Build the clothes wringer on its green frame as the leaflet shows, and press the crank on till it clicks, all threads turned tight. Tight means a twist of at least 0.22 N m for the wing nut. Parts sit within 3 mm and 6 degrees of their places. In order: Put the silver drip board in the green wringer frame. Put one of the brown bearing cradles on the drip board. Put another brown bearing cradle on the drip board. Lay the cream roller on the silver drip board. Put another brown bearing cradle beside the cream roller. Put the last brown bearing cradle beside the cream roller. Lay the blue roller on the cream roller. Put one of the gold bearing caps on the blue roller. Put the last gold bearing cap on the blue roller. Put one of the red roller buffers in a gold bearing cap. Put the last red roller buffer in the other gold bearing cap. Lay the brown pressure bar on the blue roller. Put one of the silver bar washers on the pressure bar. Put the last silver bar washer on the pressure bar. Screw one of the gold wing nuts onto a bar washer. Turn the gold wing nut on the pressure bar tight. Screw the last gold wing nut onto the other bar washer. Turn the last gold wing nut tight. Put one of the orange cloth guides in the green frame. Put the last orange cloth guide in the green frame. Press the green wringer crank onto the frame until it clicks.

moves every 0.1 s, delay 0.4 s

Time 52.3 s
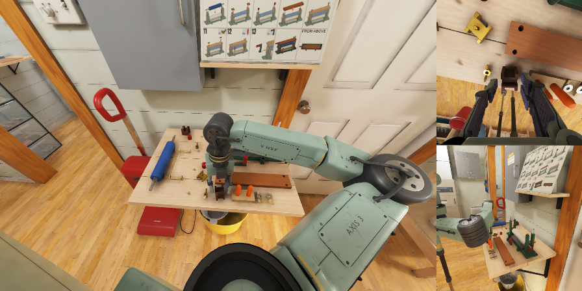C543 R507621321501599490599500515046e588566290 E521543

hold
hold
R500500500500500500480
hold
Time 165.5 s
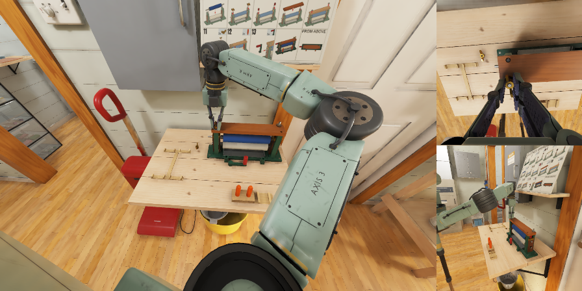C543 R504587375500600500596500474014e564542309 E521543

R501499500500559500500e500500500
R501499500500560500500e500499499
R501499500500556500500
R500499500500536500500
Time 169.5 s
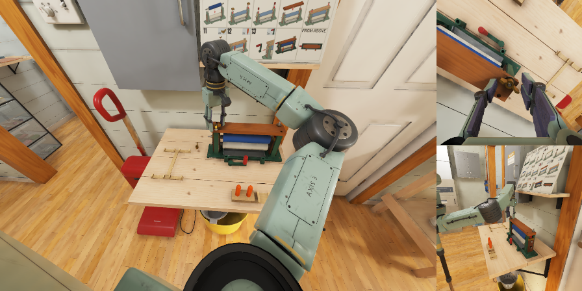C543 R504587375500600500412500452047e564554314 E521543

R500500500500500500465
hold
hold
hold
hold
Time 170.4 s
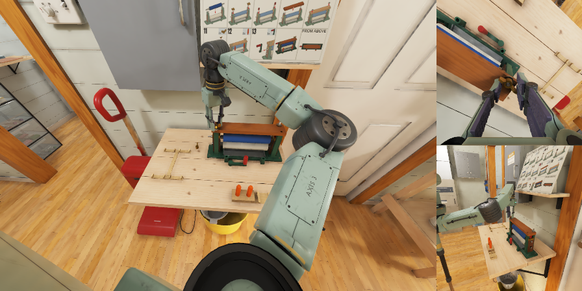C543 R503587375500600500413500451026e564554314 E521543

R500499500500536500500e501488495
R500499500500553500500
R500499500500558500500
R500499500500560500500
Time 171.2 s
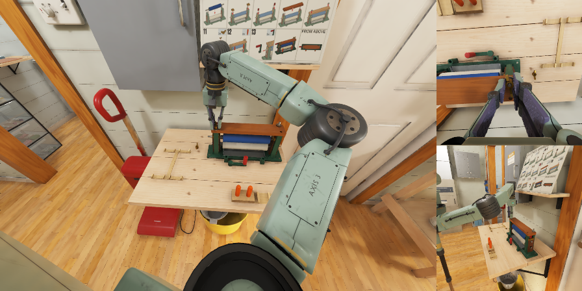C543 R504587375500600500403500525014e565550312 E521543

R500499501500560500500e498494498
R500499501500559500500
R500499501501560500500e500500500
R500499501501560499500e500501500
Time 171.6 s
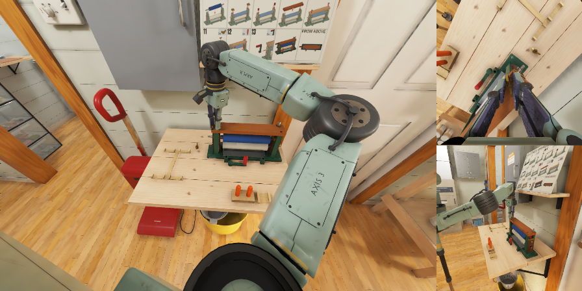C543 R504587375500600500447500585014e564544310 E521543

R500499501500559500500e499500501
R500499501500560500500e500500500
R500499501501560500500e500500500
R500499501501560499500e500502501
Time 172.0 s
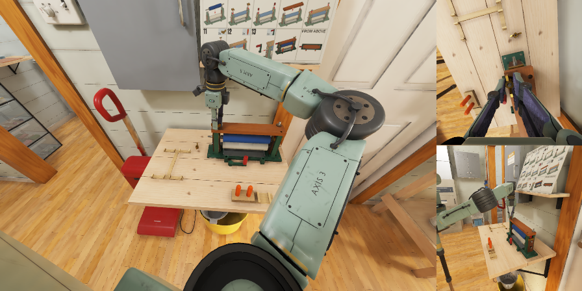C543 R504587375500600500541500591014e564541309 E521543

R501499501500559500500
R501499501500559500500e500501501
R501499501500560500500
R501499501500560500500e500501501
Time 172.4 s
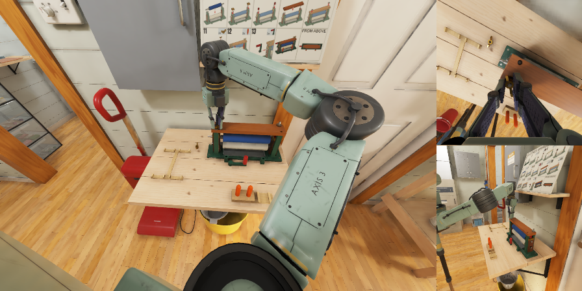C543 R504587375500600500593500537014e564541309 E521543

R501499500500559499500e500500500
R501499500500560499500e499500501
R501499500500560500500e499499500
R501499500500559500500
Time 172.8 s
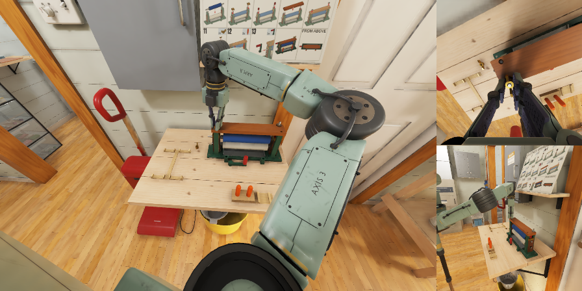C543 R503587375499600500583500445014e563541309 E521543

R501499500500560500500
R501499500500546500500
R500499500500524500500
hold
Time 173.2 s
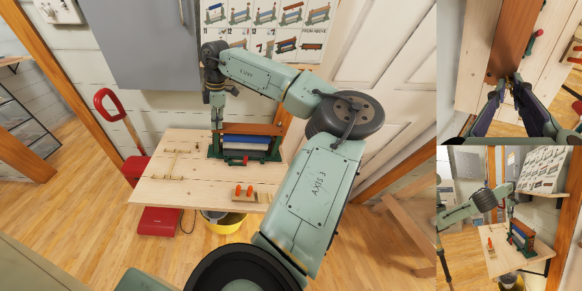C543 R504587375499600500512500401014e564541309 E521543

hold
hold
hold
hold
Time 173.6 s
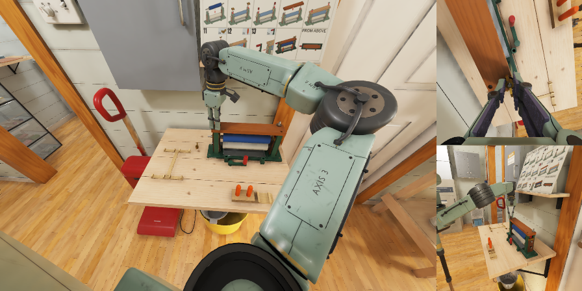C543 R504587375500600501460500408014e562536306 E521543

R500498500
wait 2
R500498500500476500533e502510506
R500498500500452500500
R500499500500442500500
R500501500500441500500
R500500500500441500500
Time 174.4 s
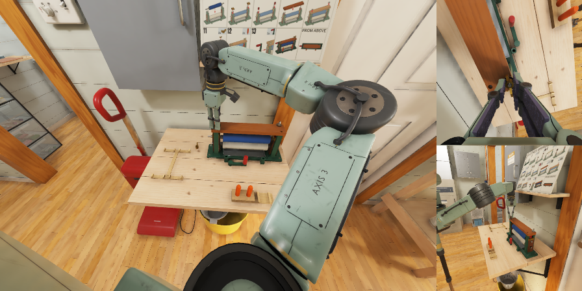C543 R504587375500600500463500407015e562536306 E521543

R500500499500440499500
R500500500500439499500
R500501500500441500500
R500501500500442500500
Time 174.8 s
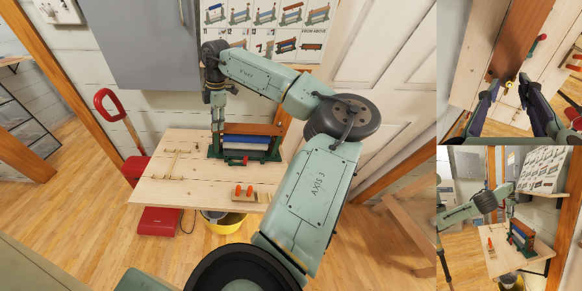C543 R504587375499600500544500410042e564543309 E521543

R500500500500441500500e500504502
R500500500500440500500
R500499500500440500500
R500500500500440500500e499497499
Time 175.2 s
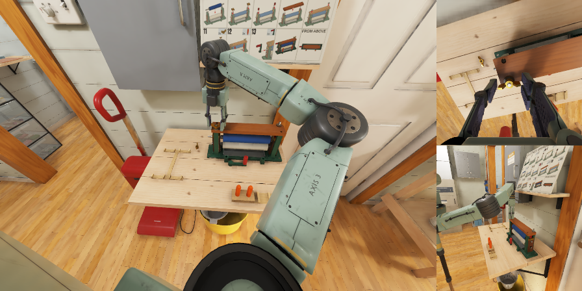C543 R504587375500600500594500466047e564549312 E521543

R500500500500442500500
R500500500500441500500e500501500
R500500500500441500500e500497499
R500500500500441500500
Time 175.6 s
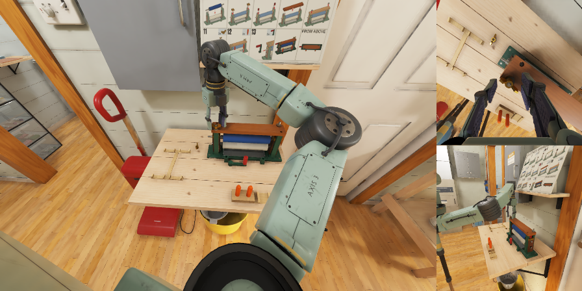C543 R504587375500600500581500559047e564552313 E521543

R500499500500442500500e500498499
R500501500500441500500e500497499
R500500500500441500500
R500500500500440500500e501499499
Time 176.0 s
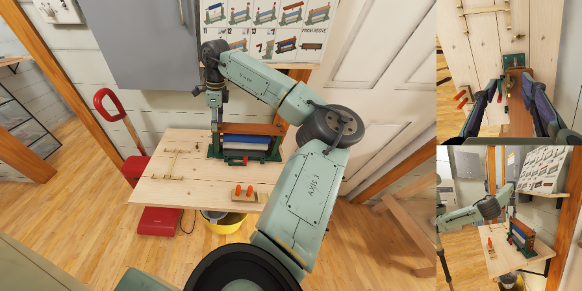C543 R504587375500600500518500598047e564550313 E521543

R500500500500441500500e500497498
R500500500500441500500
R500500500500440500500e500500500
R500500501500440500500e501499499
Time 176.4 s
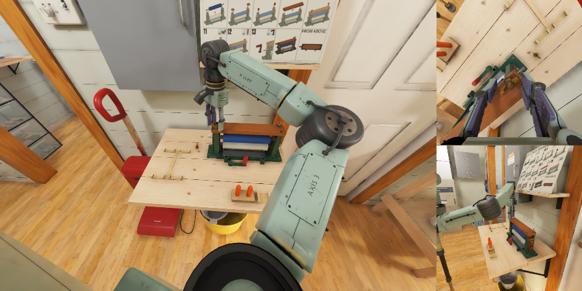C543 R504587375500600500429500570047e564551313 E521543

R500499500501446500500
R500500500500464500500
R500501500500486500500
hold
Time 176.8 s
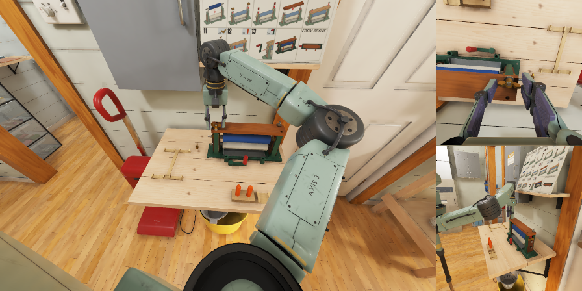C543 R504587375500600500400500492047e564551313 E521543

R500500500500500500500
hold
R500500500
hold
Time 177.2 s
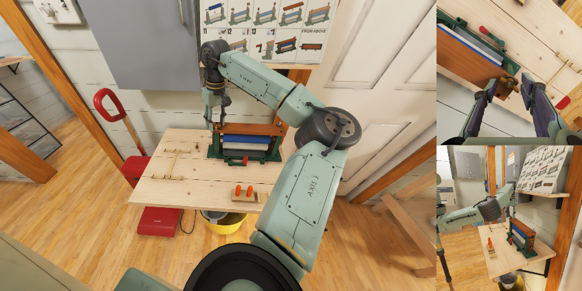C543 R504587375500600500413500451047e564552313 E521543

hold
hold
R500501500
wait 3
R500500500500500500465
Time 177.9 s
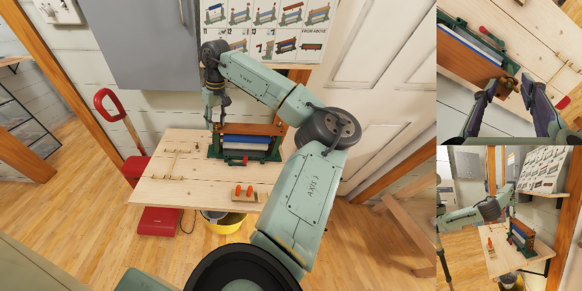C543 R504587375500600500413500451047e564552313 E521543

hold
hold
hold
hold
hold
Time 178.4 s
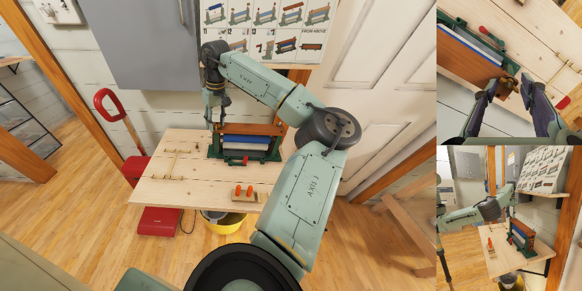C543 R504587375500600500413500451044e565552313 E521543

hold
hold
R500499499500513500500
R500499499500536500500
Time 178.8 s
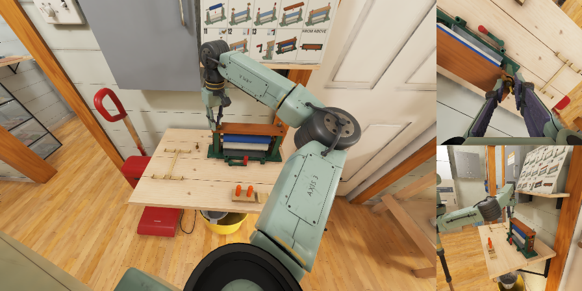C543 R504587375500600500413500451016e564552313 E521543

R500499499500553500500
R500499499500559500500
R500499500500559500500
R500499500500560500500e498483493
